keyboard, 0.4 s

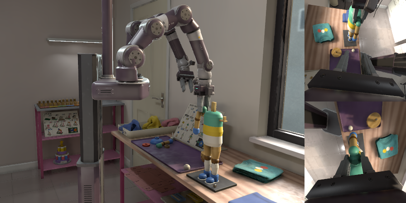R 265 247 1380, 0 100 0, 85 0 52, 34. L 209 170 1587, 10 77 -64, -96 -9 -26, 39. Base. Camera 606, 0 15 99, 100 -1 0

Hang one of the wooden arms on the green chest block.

R> f10 x10 L> s1
